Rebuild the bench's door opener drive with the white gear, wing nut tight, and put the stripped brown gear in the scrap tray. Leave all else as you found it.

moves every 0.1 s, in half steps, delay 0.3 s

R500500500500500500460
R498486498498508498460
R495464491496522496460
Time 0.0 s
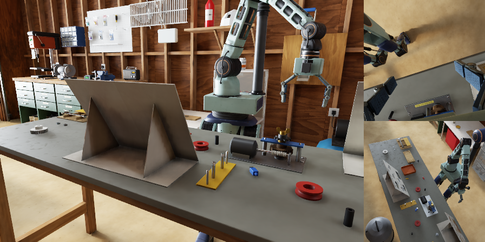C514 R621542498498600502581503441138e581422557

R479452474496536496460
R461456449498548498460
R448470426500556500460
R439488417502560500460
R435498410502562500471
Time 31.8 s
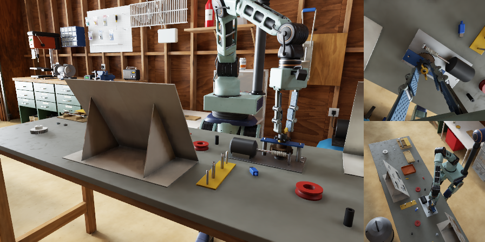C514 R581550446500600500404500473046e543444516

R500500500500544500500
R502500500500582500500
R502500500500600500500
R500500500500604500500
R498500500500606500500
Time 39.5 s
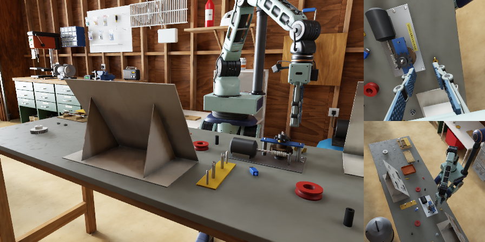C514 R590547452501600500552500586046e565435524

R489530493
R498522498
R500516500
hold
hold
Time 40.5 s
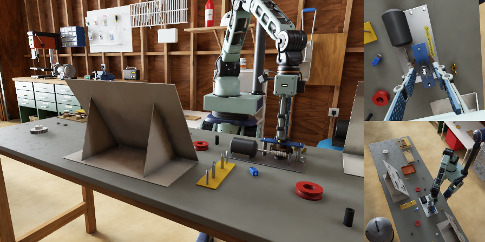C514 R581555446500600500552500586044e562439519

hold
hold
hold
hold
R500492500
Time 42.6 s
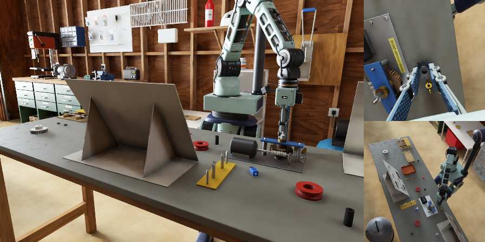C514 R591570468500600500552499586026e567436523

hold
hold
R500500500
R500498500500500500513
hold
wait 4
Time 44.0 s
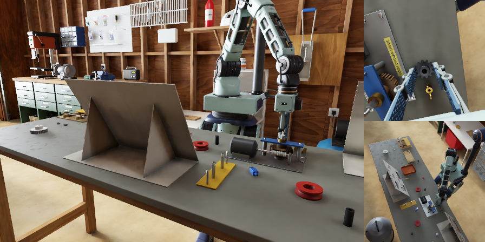C514 R591571468500600500552500586050e567436523

R497412494
R492416483
R481444458
R469474430
R463498415
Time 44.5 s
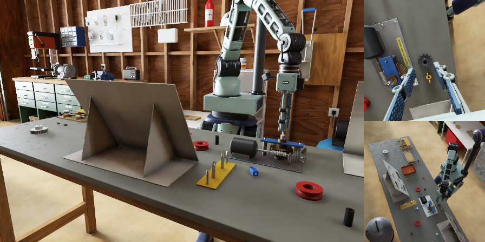C514 R590550467501600499552500586050e564429534

R463510415
R472530441
R484548466
R494548485
R499534494
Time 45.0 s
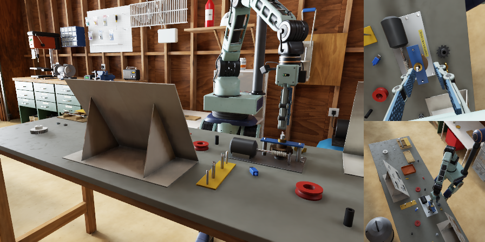C514 R582550448501600501552499586050e561437522

R500522500
R502516502
R502510502
hold
hold
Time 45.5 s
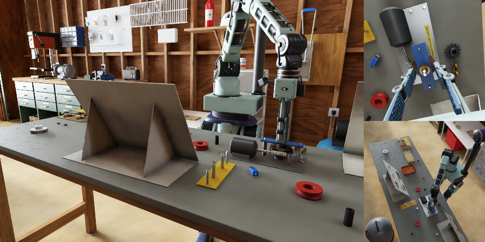C514 R581558446501600500552500586050e561441517

R500500500500500500460
R500500500500500500460
R500500500500500500460
R500498500500500500460
R500498500500500500467
hold
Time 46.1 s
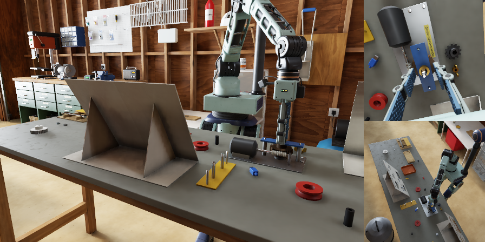C514 R581559446500600500552500586039e562441517

hold
hold
hold
hold
R500492500
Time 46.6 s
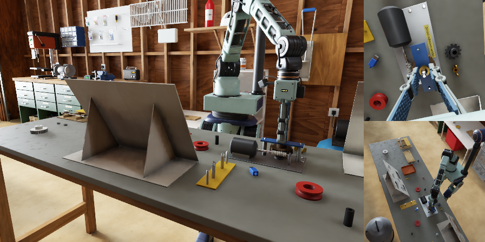C514 R581559446500600500552500586025e562441517

R500482500
R500468500e506488515
R500460500
R500452500
R498454504
R492464519
R485478541
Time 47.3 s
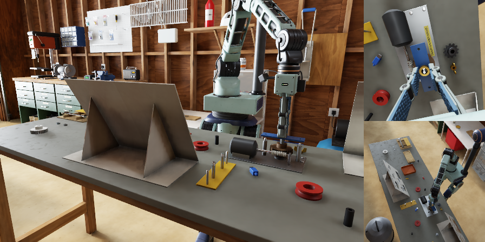C514 R581552446500600500551500586025e562438521

R477488566
R471494583
R468498589
R468500591
R470508587
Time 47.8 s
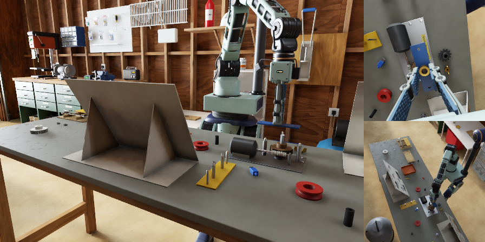C514 R577545457501600499552500586025e560429533

R473520584
R479546560
R488572535
R494586515
R498580504
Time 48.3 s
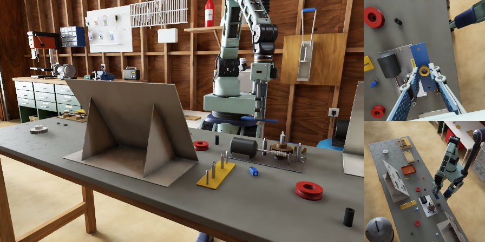C514 R569548480501600499552500586025e558423547

R500566502
R502550498
R502534500
R500522500
R500510500
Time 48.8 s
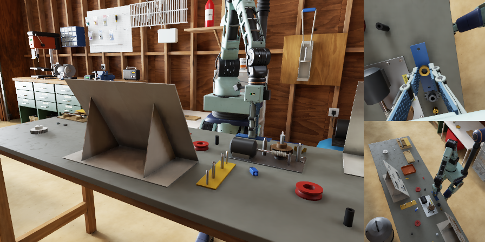C514 R568569483501600500552499586025e558429533

hold
hold
R500502500500500500513
hold
hold
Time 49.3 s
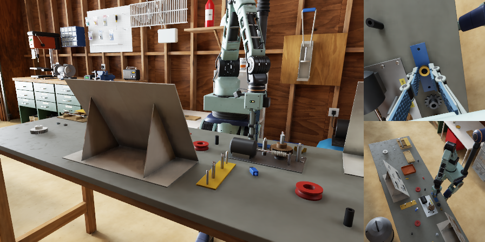C514 R568573483500600500552500586025e558430531

hold
hold
hold
R500488500500500500514
R500466500
R500440500
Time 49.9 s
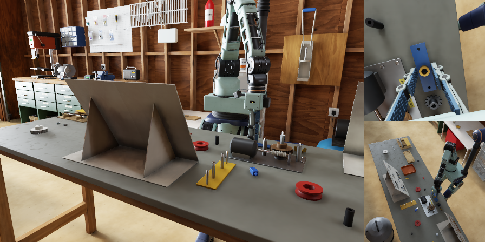C514 R568573483500600500552500586038e558431531

R498418500
R501406492
R509408477
R518430450
R527468422
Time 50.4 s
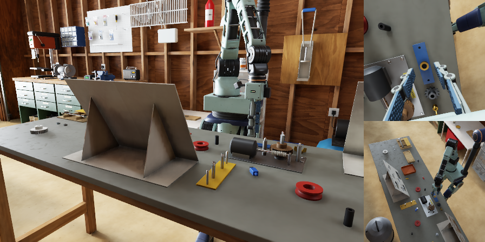C514 R568559483501600500552500586052e557424544

R533494401
R538502395
R535508401
R533518405
R526538426
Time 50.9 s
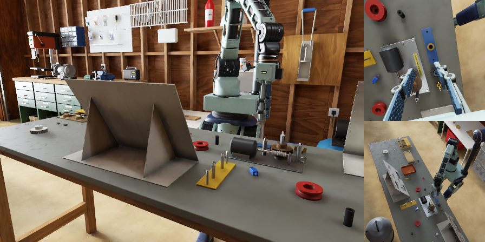C514 R575547464500600501552499586052e559429533

R514560461
R505564489
R500548498
R500532500
R500522500
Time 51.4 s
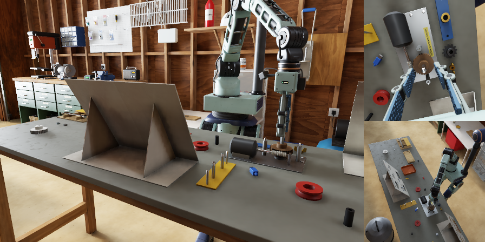C514 R581557446500600501552499586052e561441517

R500514500
hold
hold
R500498500500500500460
R500500500500500500460
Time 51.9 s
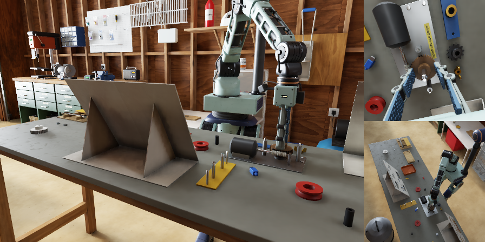C514 R581564446500600500552500586052e562443515

R500500500500500500460
R500500500500500500461
hold
hold
hold
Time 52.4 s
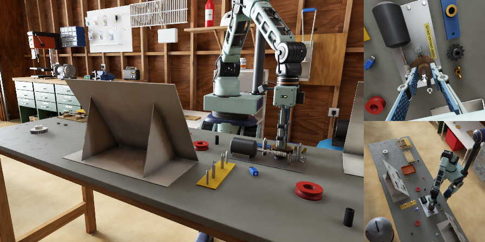C514 R581563446500600500552500586031e562443515

hold
R500490500
R500478500
R500458500e506482519
R500440500
R500422500
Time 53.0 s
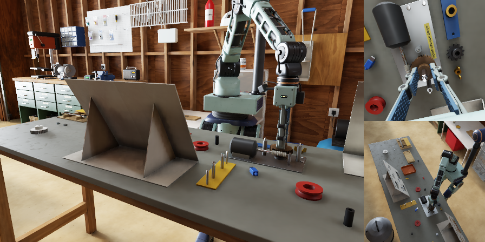C514 R581562446500600500552500586031e562442516

R498420500
R500448500
hold
R500500500
hold
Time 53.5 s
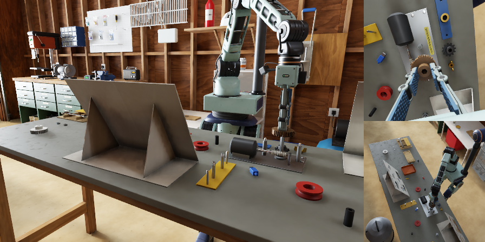C514 R581544446500600500552500586031e562436523

R496500504500502500500
R474500513502508502500
R451498527504516504500
R425496540505522507500
R410496548507526507500
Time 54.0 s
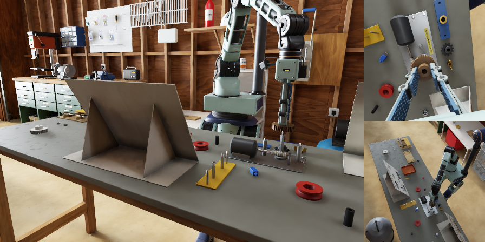C514 R580544446500600500553500585031e561435524

R404496552507528507500
R404498552507528507500
R402498554507528509500
R404500552505526509500
R402500554505528509500
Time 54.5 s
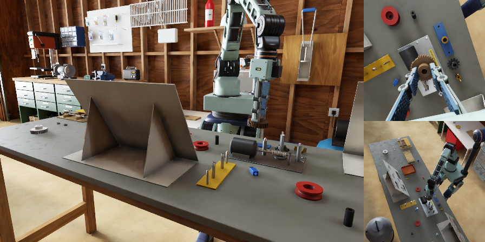C514 R558543459495600506571499571031e556430532

R406502552505528509500
R404502552505528511500
R402504552505528511500
R404504552505526511500
R404504552505528511500
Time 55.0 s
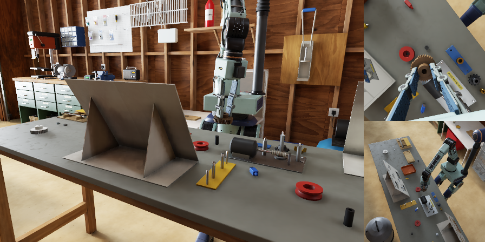C514 R532543473491599512587502550031e551427538

R404504554503528510500
R406504552503526512500
R404504552503526512500
R404506552503528512500
R402506552503528512500
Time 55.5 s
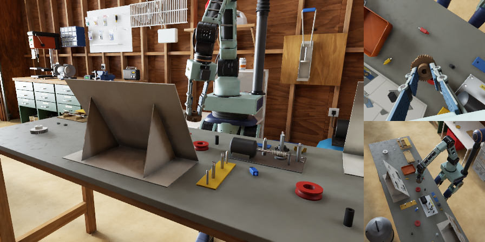C514 R506545487486597518596509526031e546426540

R404504552503526512500
R404504552500526514500
R406504552500526514500
R408504550502524514500
R419504541503522512500
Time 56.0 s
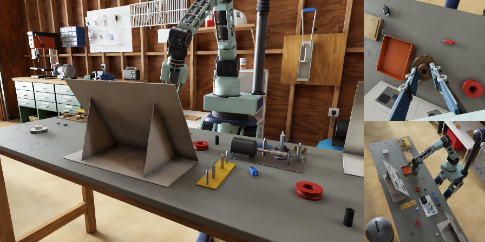C514 R479546502481595525598519502031e539429538

R436504535503518512500
R453502527503512510500
R474500513501506508500
hold
hold
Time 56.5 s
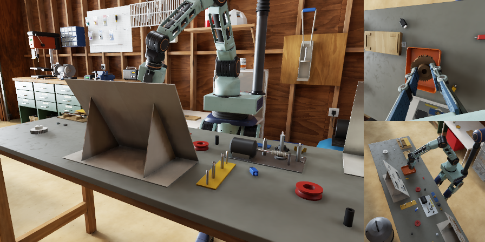C514 R458547514476592531594530482031e532433535

hold
R500512502491498491500
R496528504484498484500
R491542509478500481500
R491554511478500483500
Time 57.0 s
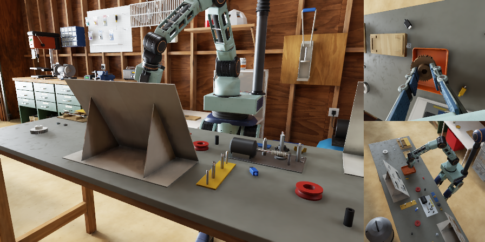C514 R456548514475592531593532481031e531433536

R493560509478500483500
R497558506478500483500
R500548502478502481500
R500534498480500484500
R500524498485500490500
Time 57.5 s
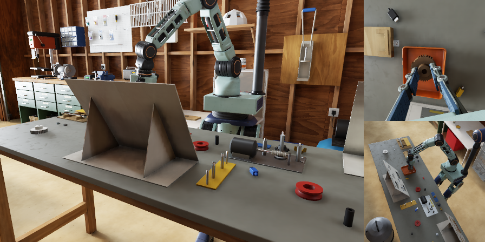C514 R454561517490599512597512477031e518436541

R502518500
R502510500
hold
hold
R500504500500500500513
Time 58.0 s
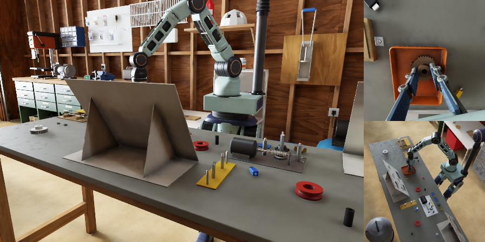C514 R454569517500600499597500476031e511438545

hold
hold
hold
R500486500502500500508
R500462500e520484502
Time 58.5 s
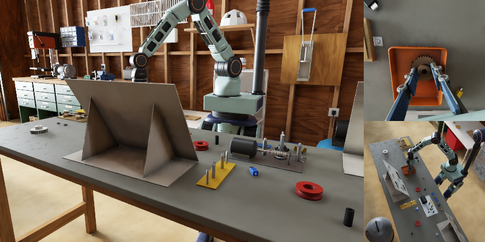C514 R454569516500600499597500476044e511438545

R500436500500500500500e531474511
R500414500
R500414500
R500426500
R500450500
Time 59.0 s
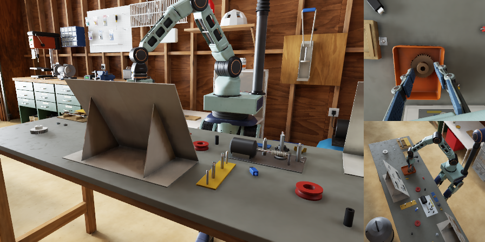C514 R454559517500600500597500476052e517433548

R498480500
hold
hold
hold
hold
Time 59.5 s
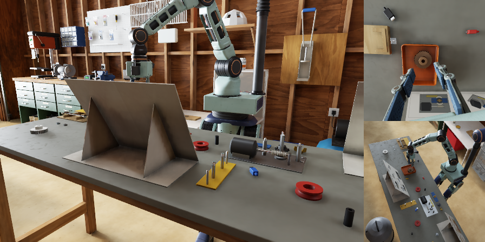C514 R454545517500600500597500476052e521430551

B500497500
B500494500
B500490500
B500487500
B500484500
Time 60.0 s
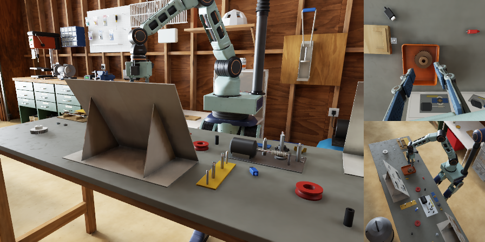C514 R453546517500600500597500476052e520430551

B500482500
B500479500
B500476500
B500474500
B500472500
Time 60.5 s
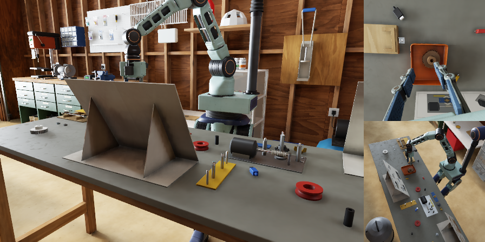C514 R445546521500600500597500476052e512430555

B500469500
B500467500
B500465500
B500464500
B501462500
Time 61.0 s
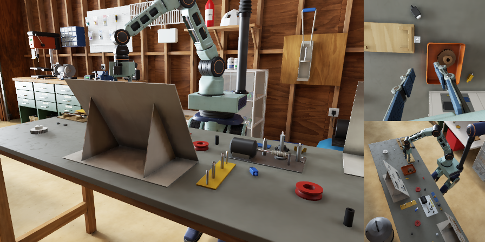C514 R431546528500600500597500476052e498430562

B501462500
B500461500
B500460500
B500461500
B500461500
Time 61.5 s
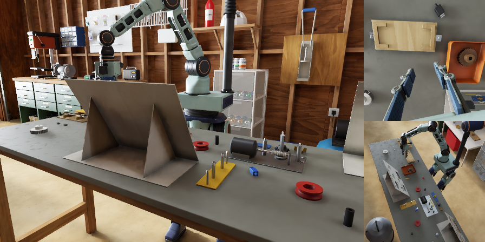C514 R412546537500600500597500476052e479430571

B500461500
B500462500
B500462500
B500463500
B500465500
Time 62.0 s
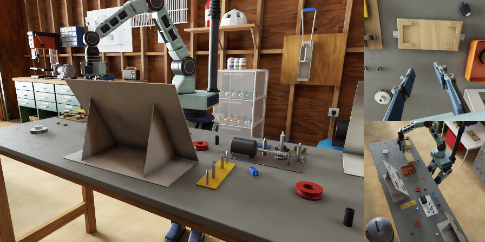C514 R393546546500600500597500476052e460430580

B500467500
B500469500
B500470500
B500472500
B500475500
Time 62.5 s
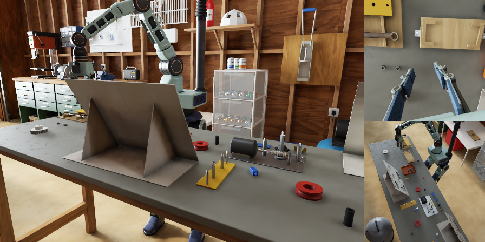C514 R376546554500600500597500476052e443430588

B500478500
B500481500
B500483500
B500487500
B500490500
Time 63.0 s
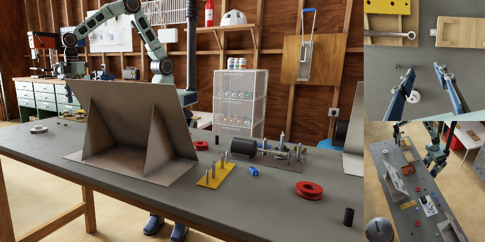C514 R364546560500600500597500476052e431430594

B500493500
B500495500
hold
hold
hold
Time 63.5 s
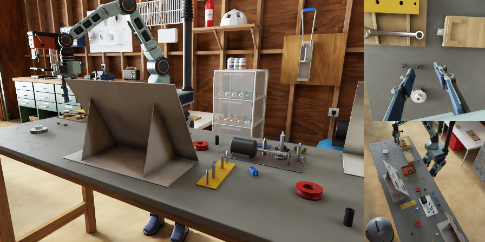C514 R360546562500600500597500476052e427430597

R482502480500492500500
R463504456500484500500
R447506436500476500500
R438506425500472500500
R432506420500470500500
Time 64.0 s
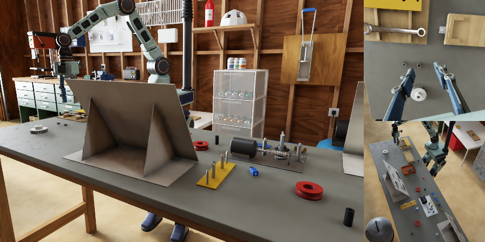C514 R356546558500600500598500481052e423433594

R433510418498470502500
R436518423498470502500
R439530429498472502500
R454548445498474502500
R471558467498478502500
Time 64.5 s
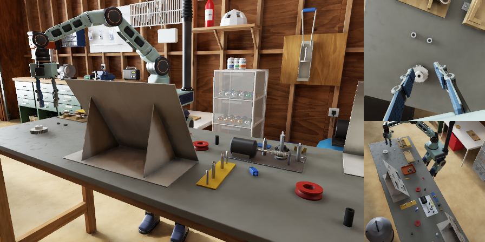C514 R338548537501600500600499509052e407451582

R486548482498484502500
R495534493498490502500
R498516498
hold
R500500500500500502500
